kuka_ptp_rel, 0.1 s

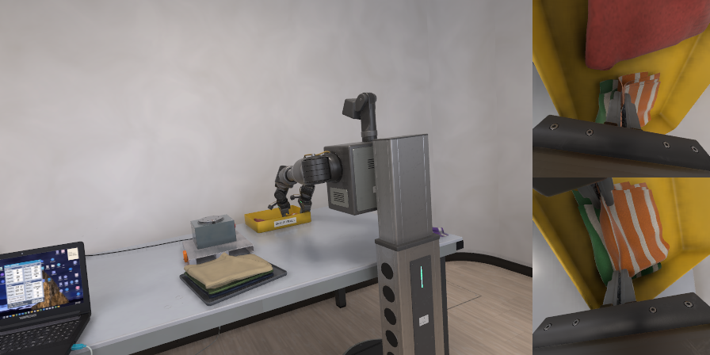R joints 82 -15 -117 19 -50 3 53, 764 -23 41, 47 5 -88, 87 -17 45, 2. L joints 83 -3 -119 26 -42 15 32, 787 91 42, 42 -20 -88, 87 -17 46, 5. Torso joints 705. Base. Camera -987 896 545, 92 -37 -12, -38 -92 -11

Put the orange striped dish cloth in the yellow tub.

R: PTP_REL {A1 -0.45, A2 -1.51, A3 -4.36, A4 -3.08, A5 0.82, A6 4.73, A7 1.11}
R: GRIP(4.2)
L: PTP_REL {A1 -0.63, A2 -1.80, A3 -2.00, A4 -3.67, A5 -0.32, A6 2.78, A7 0.50}
L: GRIP(4.4)
